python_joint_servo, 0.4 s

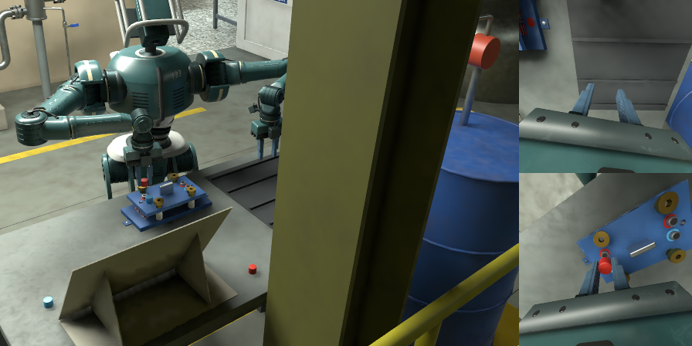R joints 90 39 -91 128 -91 89 88, 331 -110 120, 0 0 -100, 0 100 0, 22. L joints 119 71 -114 123 -81 88 -126, 363 299 167, -1 0 -100, -6 100 0, 41. Torso joints 413. Base. Camera 1831 -435 1041, -78 38 -50, 40 91 6
right.servo_j([1.570, 0.680, -1.592, 2.226, -1.585, 1.557, 1.544])
right.gripper.move(0.022)
left.servo_j([2.068, 1.240, -1.987, 2.154, -1.406, 1.540, -2.207])
left.gripper.move(0.041)
torso.move(0.413)
base.move(0.000, 0.000, 0.000)

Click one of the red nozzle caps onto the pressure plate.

right.servo_j([1.558, 0.684, -1.600, 2.227, -1.602, 1.550, 1.540])
right.gripper.move(0.011)
left.servo_j([2.070, 1.240, -1.987, 2.154, -1.405, 1.541, -2.207])
